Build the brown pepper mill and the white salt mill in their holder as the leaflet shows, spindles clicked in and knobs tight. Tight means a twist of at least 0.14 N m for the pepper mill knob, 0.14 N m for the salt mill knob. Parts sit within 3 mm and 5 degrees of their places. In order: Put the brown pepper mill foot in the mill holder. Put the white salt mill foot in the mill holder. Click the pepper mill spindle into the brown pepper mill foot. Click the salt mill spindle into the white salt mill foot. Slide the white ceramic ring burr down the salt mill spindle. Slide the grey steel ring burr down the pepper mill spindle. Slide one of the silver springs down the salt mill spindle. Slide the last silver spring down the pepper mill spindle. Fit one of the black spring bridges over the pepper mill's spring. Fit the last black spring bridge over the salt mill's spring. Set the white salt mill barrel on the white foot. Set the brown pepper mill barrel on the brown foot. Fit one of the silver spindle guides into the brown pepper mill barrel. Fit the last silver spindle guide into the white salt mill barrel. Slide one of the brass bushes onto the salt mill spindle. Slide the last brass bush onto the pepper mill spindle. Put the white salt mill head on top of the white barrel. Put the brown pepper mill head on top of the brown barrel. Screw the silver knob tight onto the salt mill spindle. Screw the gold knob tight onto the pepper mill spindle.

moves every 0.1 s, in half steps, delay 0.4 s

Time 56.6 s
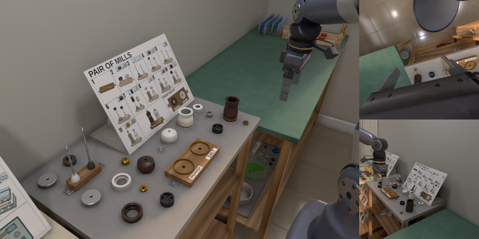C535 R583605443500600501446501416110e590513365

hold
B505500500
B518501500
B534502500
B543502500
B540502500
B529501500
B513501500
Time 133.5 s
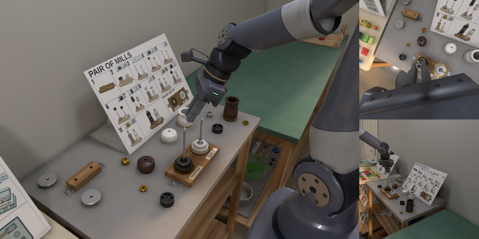C535 R506610412455589494488500599012e570510358

R500514500
R500512500
R500508500
R500504500
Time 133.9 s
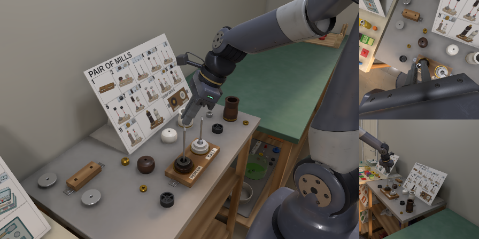C535 R503613411455589494488500599012e569510359

hold
hold
hold
hold
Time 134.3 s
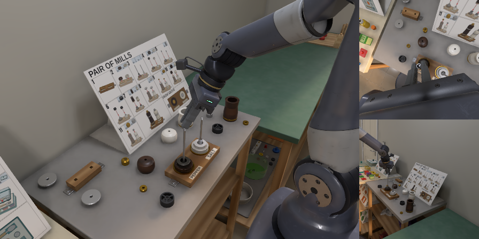C535 R503615411455589494488500599012e568511360

R501500501
hold
R501500501
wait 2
R501514501
R501532501
R500552500
R500568500
R500576500
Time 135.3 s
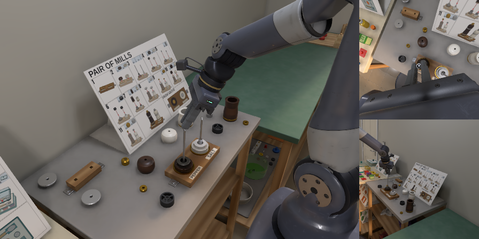C535 R503615411455589494488500599012e568511361

R501578501
R501572501
R501564501
R501548501
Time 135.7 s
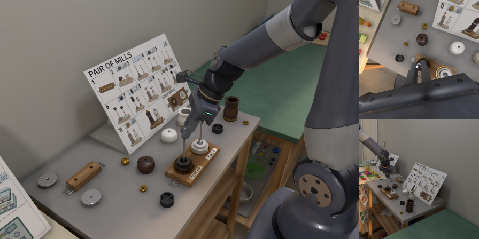C535 R503628411455589494487500599012e561513371

R501532501
R501520501
R500512500
R500504500
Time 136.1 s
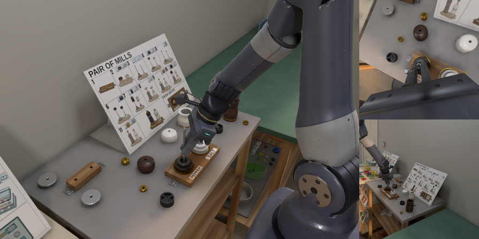C535 R503643412455589494487501599012e553518381

hold
hold
R501500501500500500514
hold
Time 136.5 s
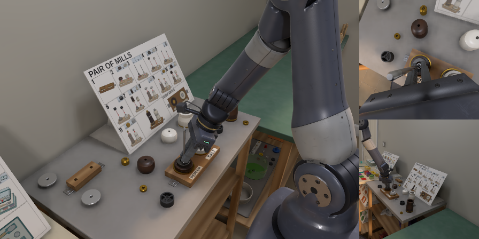C535 R503647412455589494488500599012e551519384

hold
hold
R500494500
R501484499
R501460499
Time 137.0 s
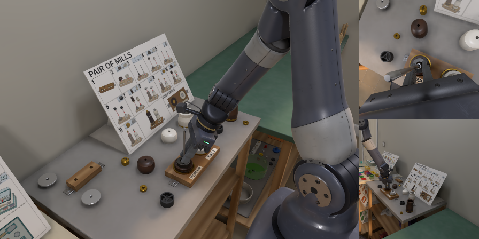C535 R504647412455589494488500599026e551519384

R501432499
R499410499500500500529
R499400499
R486400495500494500500
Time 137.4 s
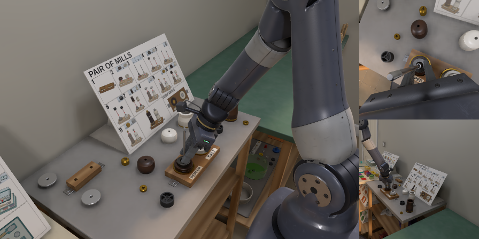C535 R504645412455589494488500599026e554517380

R467406488500488500500
R455434475500478500500
R456468453500468500500
R465494435499464501500
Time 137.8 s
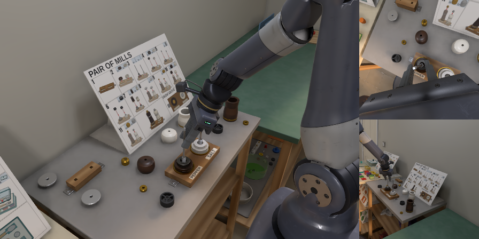C535 R503628411455589494488500599035e562513369

R479502426499462501500
R493512422500462500500
R499532422500464500500
R501558435499470501500
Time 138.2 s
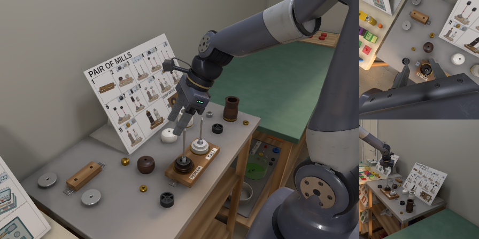C535 R494613404457589487469499595055e565511361

R501586458499480501500
R501602479499490501500
R501606493
R503596500
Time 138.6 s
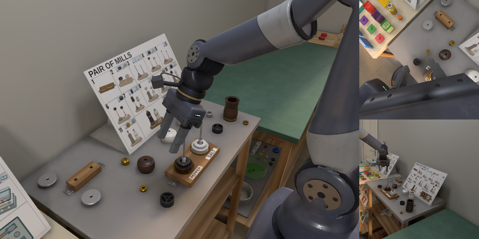C535 R492618387462589476445499583055e562511361

R503574503
R501546501
R503520500501500499500
hold
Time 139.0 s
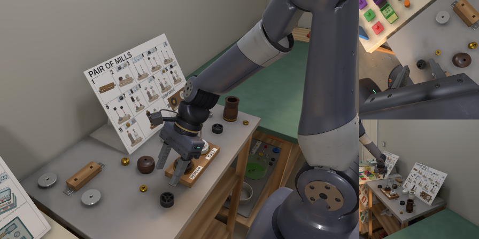C535 R492638383464589472439500579055e550515370

R500498500500500500500
hold
R500506500
R498518496
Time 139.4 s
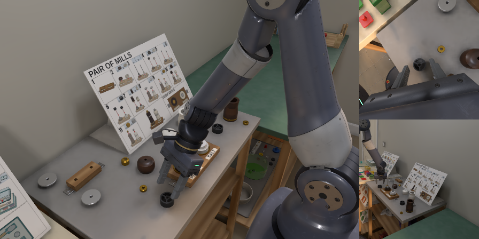C535 R492649383464589473439500579055e542520376

R497532494499500501500
R498540496
R501536499
R501524499
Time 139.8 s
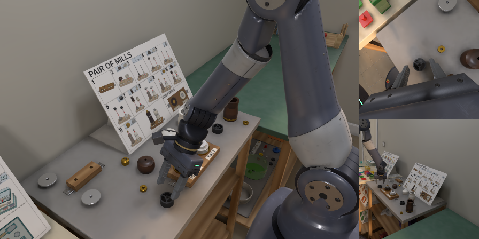C535 R492650383464589473439500579055e540521377

R501510501
R501504501
hold
hold
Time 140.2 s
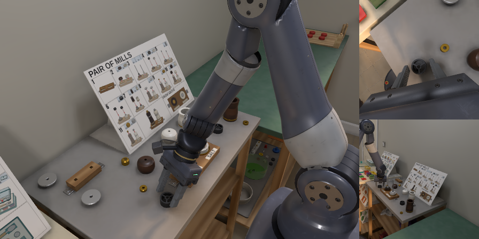C535 R491658382464589472439500579055e534526382

R501498499500500500460
R501498499500500500460
R503498500500500500460
hold
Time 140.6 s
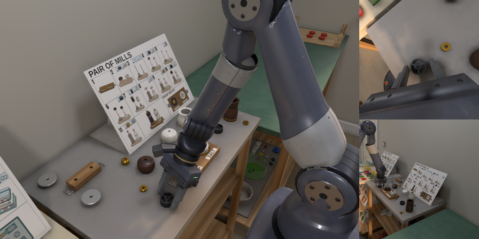C535 R491659382464589472439500579055e533526382

hold
R500500500500500500460
R500500500500500500460
hold
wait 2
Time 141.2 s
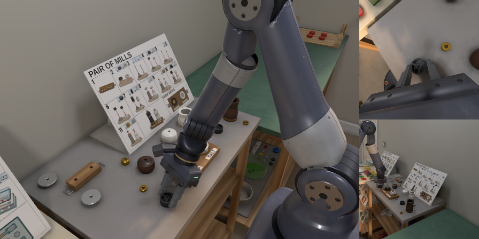C535 R492659382464589472439500579039e533526382

R501476501
R503450503500502500500
R507422507500506500500
R512406514500512500500
R519404526500520500500
R527408536500528500500
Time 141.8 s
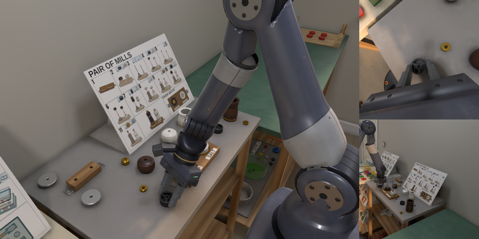C535 R491657382464589472439500579038e535525381

R531418543499534499500
R534422548499536499500
R533424550500536500500
R531430546500536500500
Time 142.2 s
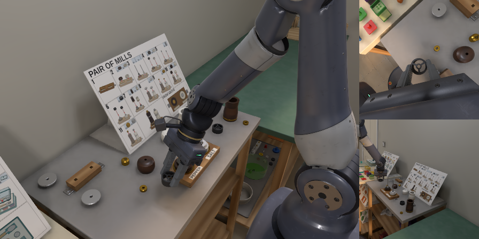C535 R495636387460589477449500586038e556513367

R527444539500530500500
R519458529500522500500
R510478515
hold
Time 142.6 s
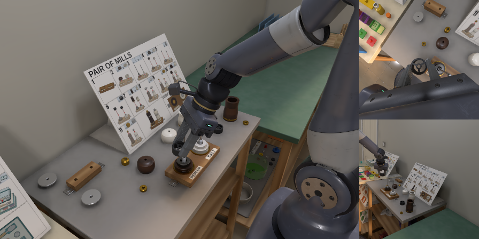C535 R502619397456589488474500596038e571510356

hold
R500500500
R500498503
R498500511
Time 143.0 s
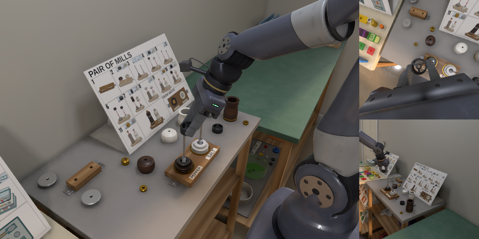C535 R505611402454589493487501599038e574510352

R494502524
R491504538
R492506544
R493510534500502500500
R495514517
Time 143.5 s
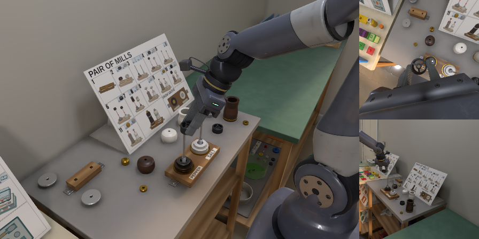C535 R505611403454589493487501599038e573510354

R497514506
R501514501
R501510501
R500508500
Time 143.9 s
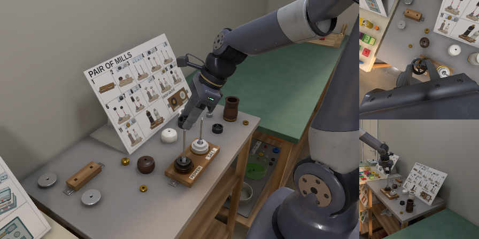C535 R503613410454589493487501599038e569510359

hold
hold
hold
R503518500
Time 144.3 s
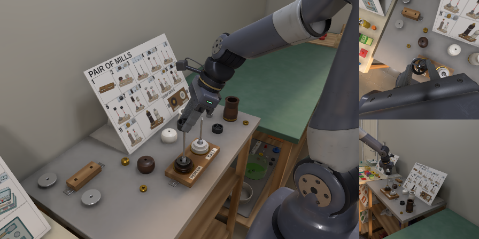C535 R503616411454589494487501599038e567511362

R503540500
R500564500
R500582500
R500588500
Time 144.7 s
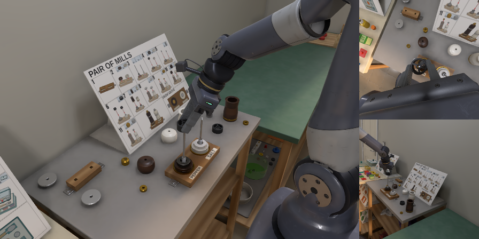C535 R503618411454589494487501599038e567511362

R501582501
R503568500
R501548499
R501528499
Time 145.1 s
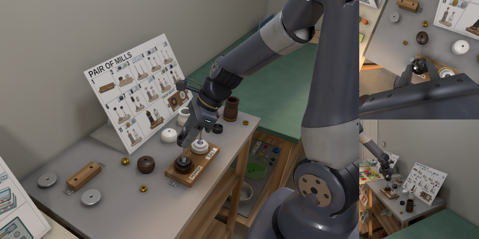C535 R503634411454589493487501599038e559514374

R500516500
R501508501
hold
hold
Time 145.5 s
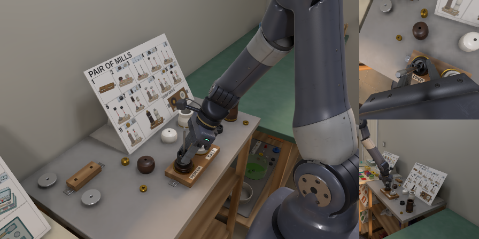C535 R503645411455589493487501599038e553518382

hold
R501500499500500500514
hold
hold
hold
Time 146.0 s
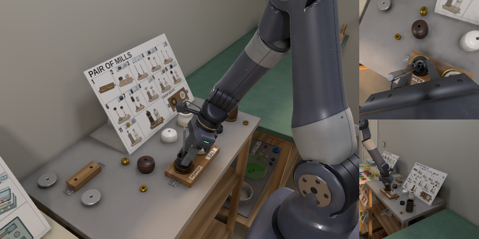C535 R503647411454589494487501599038e552519384

R500494500
R500484500
R504468501
R511448502500502500500
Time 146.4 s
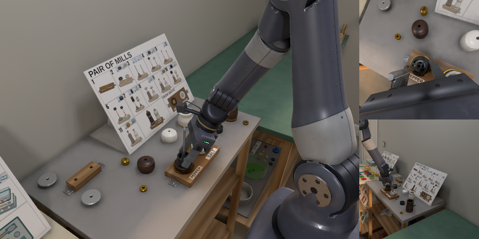C535 R503647411455589494487501599052e552519384

R533446506500508500503
R565464512500514500500
R586486525500520500500
R586502542500526500500
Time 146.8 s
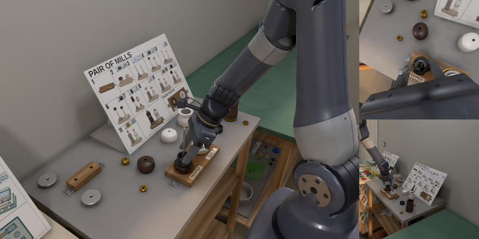C535 R504642411454589494487501599052e554518381

R573514563501530499500
R555518582500532497500
R539518593500532497500
R528516602501532499500
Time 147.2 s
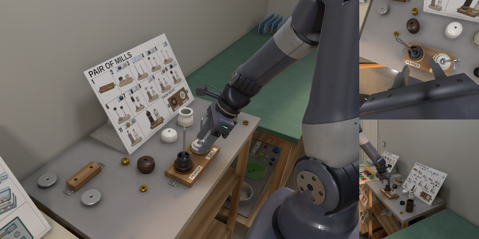C535 R520635417454589501502500600055e565513373

R520516601501532499500
R519516603501532499500
R518518598501530499500
R518524598501530499500
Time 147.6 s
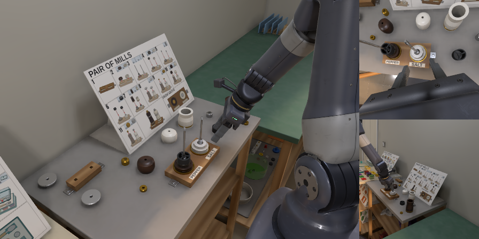C535 R529639436456589511526500597055e566516384

R514530582500526500500
R510534551500516500500
R505526524503508500500
R502512507
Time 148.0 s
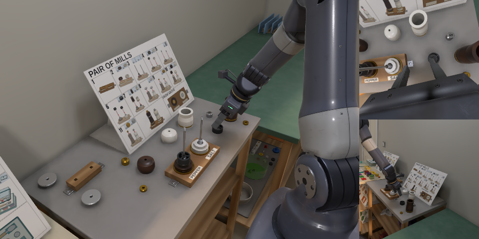C535 R533642455460589520545500590055e566521393

R500502500
hold
hold
hold
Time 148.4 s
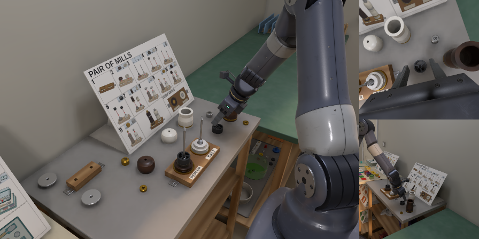C535 R535648465462589525554500584055e565527403

hold
R500498497
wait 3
R500514497
R501528496
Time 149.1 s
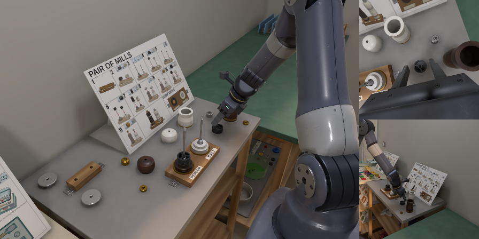C535 R535648465462589525554500584055e565527403

R503540494
R503542497
R501532499
R500516500
R501506499
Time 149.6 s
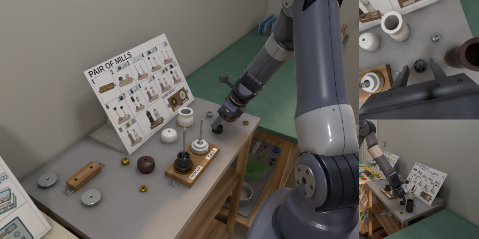C535 R535654464462589525554500584055e565529406

hold
hold
R499498499499500501460
R499498499499500501460
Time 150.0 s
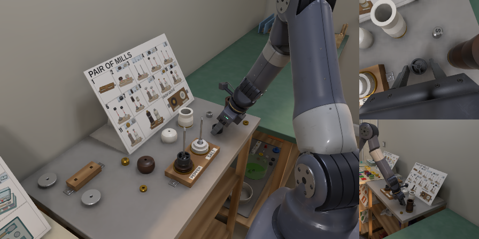C535 R535659464462589525554500584055e564532410

R500500500500500500460
R501500499500500500460
R501500499500500500460
hold
hold
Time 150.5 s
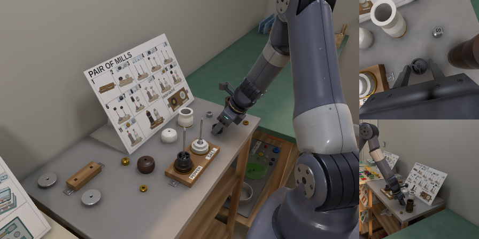C535 R535659464461589524554500584042e564532410

hold
R500480497
R498458493500496500500
R491436481500490500500
R486426465499482499500
R481420450500474500500
